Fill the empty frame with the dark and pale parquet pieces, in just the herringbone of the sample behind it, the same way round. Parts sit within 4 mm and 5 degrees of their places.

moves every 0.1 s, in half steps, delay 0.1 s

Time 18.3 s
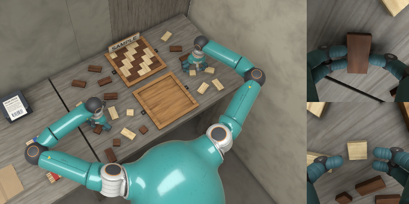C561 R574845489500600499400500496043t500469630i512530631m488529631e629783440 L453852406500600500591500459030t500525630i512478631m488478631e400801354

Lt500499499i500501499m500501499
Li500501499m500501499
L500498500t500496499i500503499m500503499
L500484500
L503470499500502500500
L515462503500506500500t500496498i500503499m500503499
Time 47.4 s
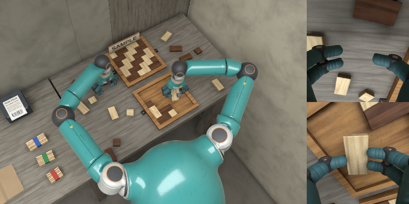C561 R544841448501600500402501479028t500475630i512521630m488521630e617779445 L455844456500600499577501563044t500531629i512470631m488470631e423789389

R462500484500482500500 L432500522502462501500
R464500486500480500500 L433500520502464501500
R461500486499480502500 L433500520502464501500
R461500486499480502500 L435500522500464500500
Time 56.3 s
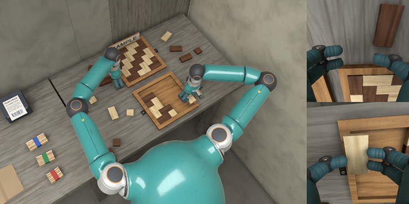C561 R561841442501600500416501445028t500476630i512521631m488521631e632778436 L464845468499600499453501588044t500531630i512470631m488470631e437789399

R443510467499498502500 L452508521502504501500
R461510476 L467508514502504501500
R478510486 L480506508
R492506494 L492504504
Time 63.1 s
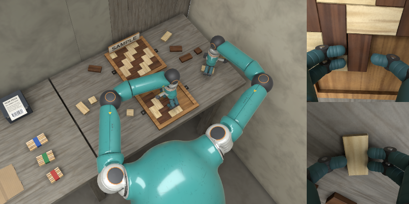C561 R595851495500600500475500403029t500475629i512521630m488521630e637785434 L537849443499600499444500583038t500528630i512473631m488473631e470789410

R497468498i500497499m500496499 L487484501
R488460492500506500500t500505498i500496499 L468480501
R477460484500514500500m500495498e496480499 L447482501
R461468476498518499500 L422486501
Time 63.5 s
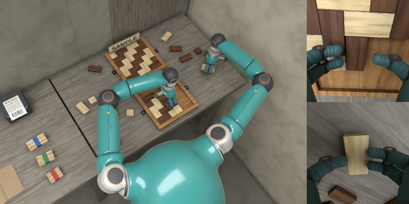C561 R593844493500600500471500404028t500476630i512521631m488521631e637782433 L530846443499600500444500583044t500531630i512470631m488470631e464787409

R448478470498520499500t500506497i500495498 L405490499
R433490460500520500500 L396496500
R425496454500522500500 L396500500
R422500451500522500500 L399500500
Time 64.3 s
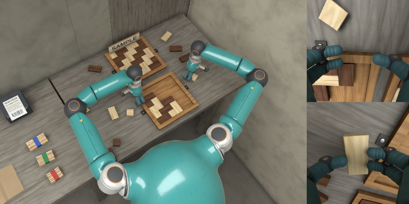C561 R562841474501600500443501418028t500476630i512521631m488521631e628781440 L487844443500600499444500583044t500531630i512470631m488470631e430787394

R422500451500522500500 L398500502500500500500
R422500451500520500500 L398500502
R421500452499520502500 L396502500
R421502452497522501500 L396502500e456494451
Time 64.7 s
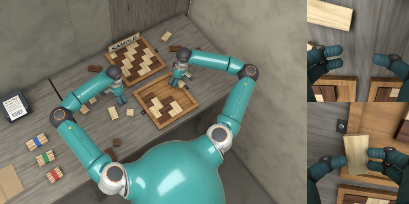C561 R545841464501600500430501428028t500476630i512521631m488521631e617781445 L464845443500600499444501583044t500531630i512470631m488470631e418788384

R424504452498522499500 L402502499
R432508457500520500500e442498519 L413504500
R444510465502520501500e451494513 L428508500
R461512476499518502500 L448510502
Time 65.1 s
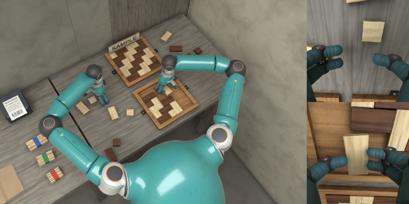C561 R530842454501600500420501440028t500476630i512521631m488521631e604781450 L445846442500600499444501583044t500531630i512470631m488470631e411787376

R475512483499512502500m500494497 L468510501
R488508492500506500500 L486504500
R497502498500502500500
L500500500
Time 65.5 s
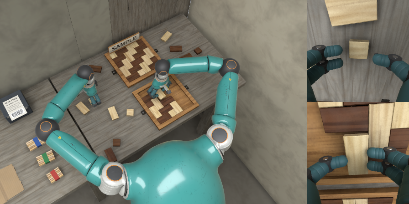C561 R527844452501600500417501445028t500476630i512521631m488521631e601782451 L440847442500600499444501583044t500531630i512470631m488470631e410788374

hold
R502502501
R501510503
R501516503 L500502500
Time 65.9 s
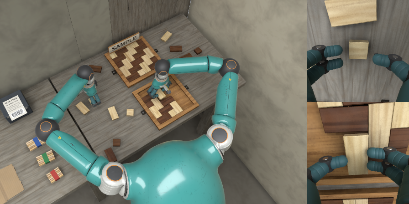C561 R527845452501600500417501445028t500476630i512521631m488521631e601782451 L441847442500600499444501583044t500531630i512470631m488470631e410788374

R501518503 L501510503
R500516500 L502520504t500497500i500501500m500501500
R499512494 L501524503t500495499i500502499m500502499
R498506492 L500522500t500494500i500505500m500505500
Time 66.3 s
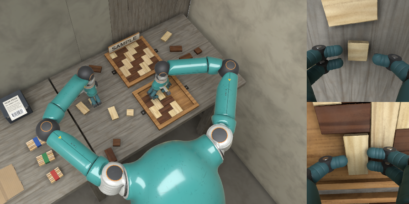C561 R527848452501600500417501445028t500476630i512521631m488521631e601784451 L441850443500600499444501583041t500529630i512470631m488470631e410790375

R499502494 L500514500i500505500m500505500
R499500497t500504498i500497499m500496498 L500508500t500497500i500505500m500505500
Rt500501500i500499500m500499500 Li500505500m500505500
R500500500t500499500i500501500m500501500 Li500505500m500505500
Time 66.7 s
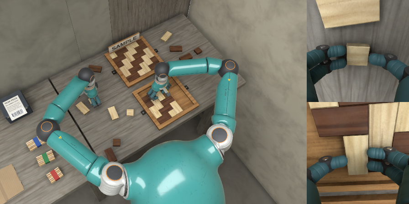C561 R527849451501600500417501445028t500476630i512521631m488521631e601784451 L441853443500600499444501583031t500524630i512476631m488476631e410791375

Rt500497500i500503500m500503500 Lt500503500i500505500m500505500
Rt500496500i500504500m500504500 Lt500501499i500501499m500501499
Ri500505500m500505500 Lt500498499i500500499m500501499
Rt500499500m500503500 Li500500499m500499499
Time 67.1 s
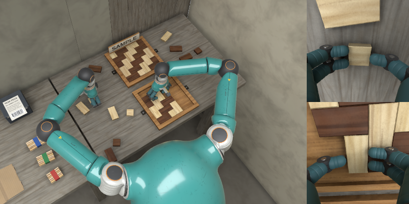C561 R527849451501600500417501445035t500472630i512525631m488525631e601784451 L441852443500600499444501583030t500526629i512479630m488479630e410791375

Lt500496499i500503499m500503499
R502498501500502500500t500497500i500504500m500504500 L500496500
R502492504500510500500 L500482500
R506484509500520500500 L504468501t500496499m500504499
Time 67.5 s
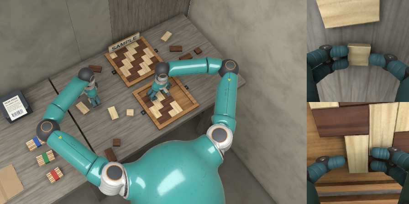C561 R527847452501600500414501449042t500470630i512529631m488529631e601784451 L441850443500600499444501583029t500525629i512479630m488479630e410790375

R513480521500528500500 L512460501t500495498i500504499
R519480532500536500500 L519462503m500505499
R529484546500538500500 L534470506
R535490555500538500500 L546480507500498500500
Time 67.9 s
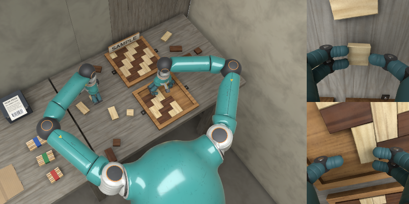C561 R531844458501600500405501470043t500469630i512530631m488530631e605782450 L445843444500600499444500583029t500525629i512479630m488479631e412787377

R539492560500538500500 L555490508
R538492559500538500500e523490491 L563498511
R538488559500538500500 L564502512
R538484559500538500500 L565500510
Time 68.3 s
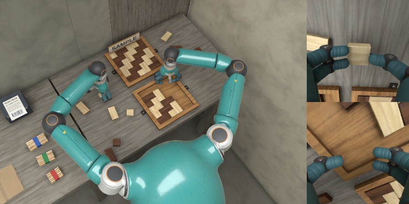C561 R540841473500600499400500502043t500469630i512530631m488530631e610781448 L460842446499600499444500583029t500525630i512479631m488479631e418787383

R538486559501538498500 L565500510
R538486559501538498500 L565500510
R538484559500538500500 L564500509
R538484559500538500500 L565500510
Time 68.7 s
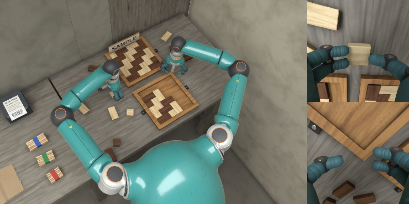C561 R549838486501600498405501531043t500469630i512530631m488530631e612781447 L474842448500600499444500583029t500525630i512479631m488479631e425787391

R538484559503538499500 L565500510e540490529
R538484559503538499500 L565500510e542490528
R539484557500538500500 L565498510e545500530
R538486559500538500500 L564502509e544502527
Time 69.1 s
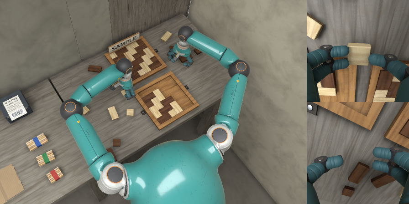C561 R556835497500600499416501554043t500469630i512530631m488530631e611781448 L487842450500600499444500583029t500525630i512479631m488479631e434786397

R538486559501538498500 L563502511
R534484557501538498500 L563504511
R530486549500538500500 L555508508
R524486540502536501500 L545510508
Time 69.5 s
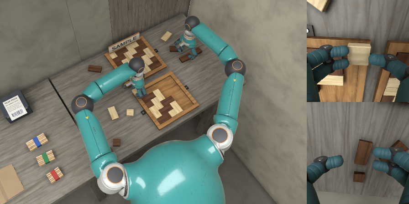C561 R564831510500600498437501578043t500469630i512530631m488530631e606780449 L501843453499600499444500583029t500525630i512479631m488479631e444786403

R519488529503530499500 L531512504
R512492518501522498500 L521510502
R504496508501512498500 L509506501
hold
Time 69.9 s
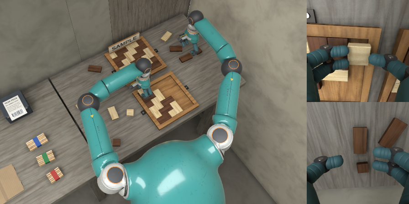C561 R566830514500600499448501586043t500469630i512530631m488530631e603780450 L505845453499600499444500583029t500525630i512479631m488479631e448787404

R500500500500500500500
R500500500
hold
L500502500502500501500
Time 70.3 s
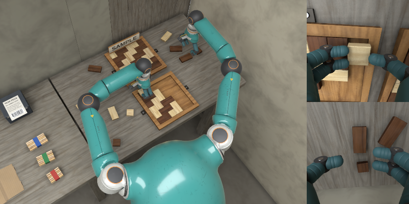C561 R566830514500600499449501586043t500469630i512530631m488530631e603780450 L505845453500600500444500583029t500525630i512479631m488479631e448787404

L501508498509502504500
L501512498513502506500
L499512497
L501510498
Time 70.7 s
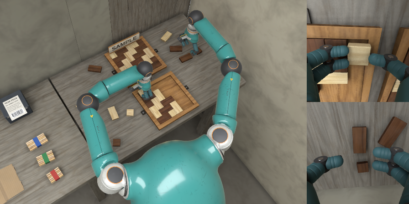C561 R566830513500600499448501586043t500469630i512530631m488530631e603780450 L505847453497600506444493583029t500525630i512479631m488479631e447787404

L502506497
L503502495
L502498497498500499500
L500500500495500497500
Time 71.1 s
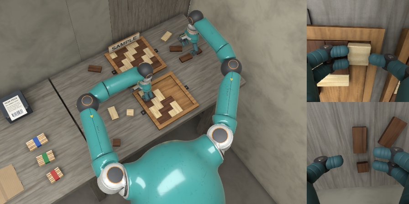C561 R566830514500600499448501586043t500469630i512530631m488530631e603780450 L505848452497600505444495583029t500525630i512479631m488479631e447788404

L499502502492500494500
L499506502492500494500
L497508501495500497500
L497508498
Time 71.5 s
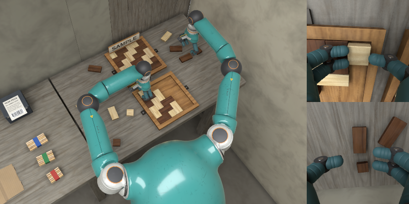C561 R566830514500600499448501586043t500469630i512530631m488530631e603780450 L505849452500600500444500583029t500525630i512479631m488479631e447789404

L495506497
Lt500496498i500503499m500503498
Lt500499500i500501500m500501500
L500502500t500501500i500499500m500499500
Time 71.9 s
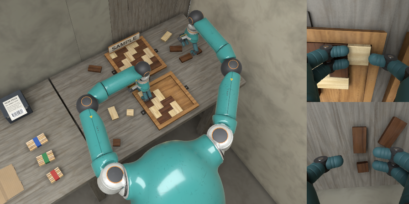C561 R566830514500600499448501586043t500469630i512530631m488530631e603780450 L504850452500600500444500583029t500525630i512479631m488479631e447790404

Lt500503500i500497500m500497500
Lt500504500i500496500m500496500
Lt500503500i500495500m500495500
hold
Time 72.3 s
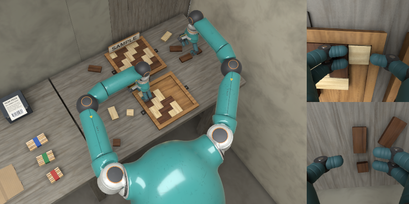C561 R566830514500600499448501586043t500469630i512530631m488530631e603780450 L504850452500600500444500583035t500528630i512476631m488476631e447790404

Li500498500m500497500
L498496499500498500500t500504500i500496500m500495500
L495490497500492500500t500503500
L488482489500484500500
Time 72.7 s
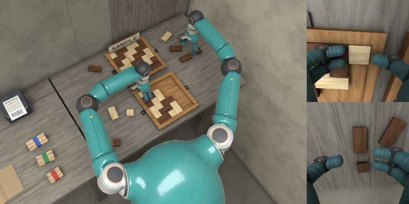C561 R566830514500600499448501586043t500469630i512530631m488530631e603780450 L504848451500600500441500581043t500531629i512471631m488471631e446789404

L474478478499476502500
L455480463499472502500
L437484446498470499500
L425486436498470499500
